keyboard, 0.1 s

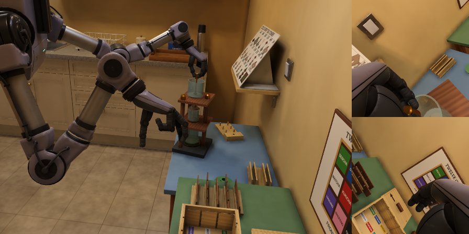R -17 377 702, 13 95 -28, 98 -8 17, 90, tips 15 -5 124, 25 99 125, 5 99 125, -11 40 66, -27 38 59. L 121 395 1410, 0 100 1, -94 -1 33, 8, tips 16 -35 123, 21 -57 124, 5 -60 125, -12 -41 58, -27 -38 54. Base. Camera 792, 2 40 91, 100 -5 0

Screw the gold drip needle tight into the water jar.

L> w1 e6 x8 thumb -1 12 5 index 1 -5 2 middle 0 -7 3 ring 0 1 1
